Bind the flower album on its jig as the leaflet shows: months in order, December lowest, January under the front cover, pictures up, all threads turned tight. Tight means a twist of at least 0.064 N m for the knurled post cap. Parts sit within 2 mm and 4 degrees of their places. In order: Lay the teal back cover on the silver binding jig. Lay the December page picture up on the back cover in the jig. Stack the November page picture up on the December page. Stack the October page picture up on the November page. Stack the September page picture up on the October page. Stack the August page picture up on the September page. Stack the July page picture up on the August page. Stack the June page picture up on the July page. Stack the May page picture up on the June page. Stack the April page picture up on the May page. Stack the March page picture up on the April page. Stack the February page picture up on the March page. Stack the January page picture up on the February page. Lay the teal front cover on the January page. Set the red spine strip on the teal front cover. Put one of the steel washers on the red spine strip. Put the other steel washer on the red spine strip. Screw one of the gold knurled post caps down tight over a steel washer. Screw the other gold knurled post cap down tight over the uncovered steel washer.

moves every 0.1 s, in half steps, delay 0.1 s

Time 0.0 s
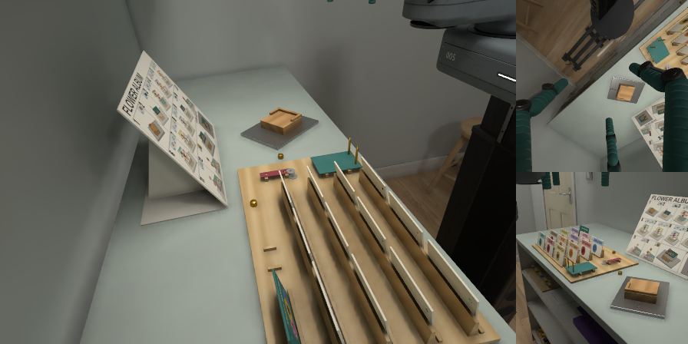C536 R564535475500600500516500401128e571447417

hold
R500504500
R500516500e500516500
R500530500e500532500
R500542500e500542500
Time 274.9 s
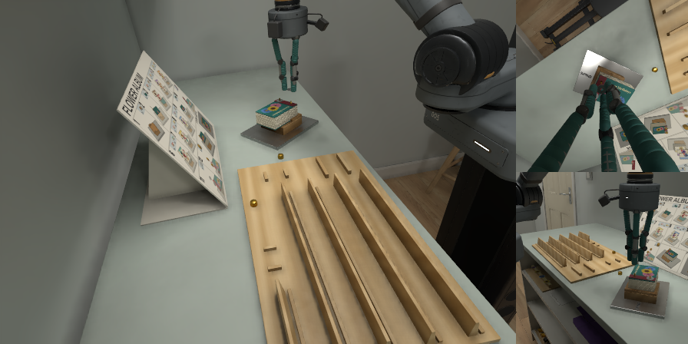C536 R518585469501600499538499407019e550496421

hold
hold
hold
hold
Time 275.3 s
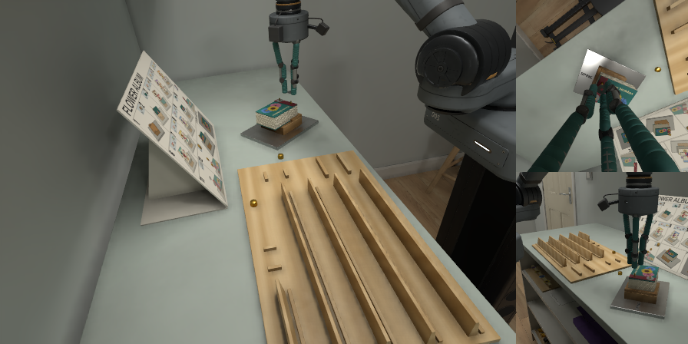C536 R518587469500600500537500407019e550497421

hold
hold
R500512500
R498526498
R498530498e496520501
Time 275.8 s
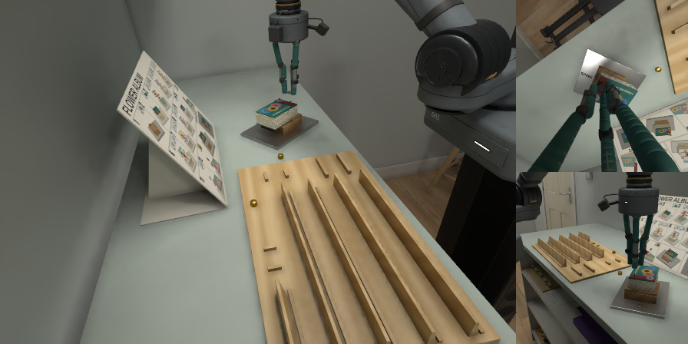C536 R518588469500600500537500407019e550497421

R498524500
R502518500
R502514500
R500512500
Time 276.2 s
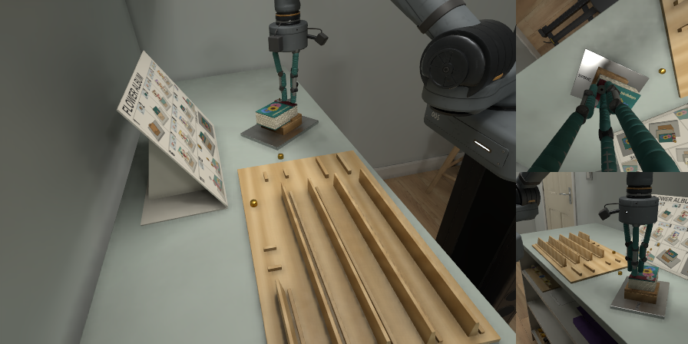C536 R517594469500600500537500407019e549500422

R498510500
R500506500
hold
hold
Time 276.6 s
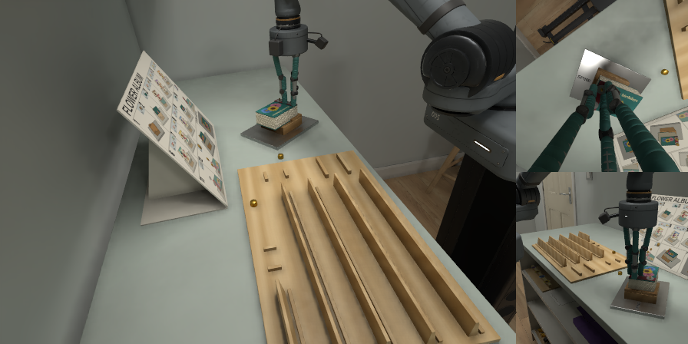C536 R517596469500600500537500407019e549501422

hold
R498500500500500500510
hold
R500500500
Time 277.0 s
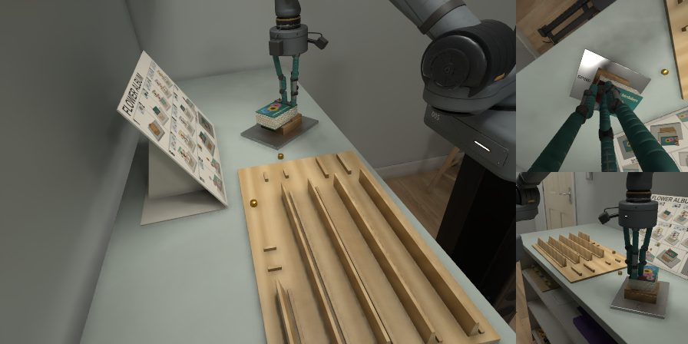C536 R517596469500600500537500407021e549501422

hold
hold
hold
R500480498500498500500
R496462488500492500500
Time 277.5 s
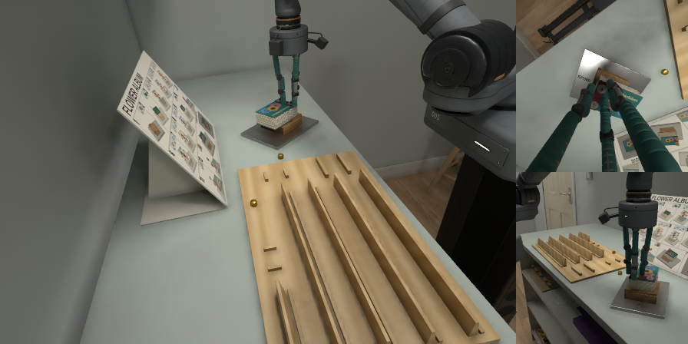C536 R517596469500600500537500407029e549501422

R490468455500466498500
R481484418500440498500
R471494393500424500500
R468498385500416500500
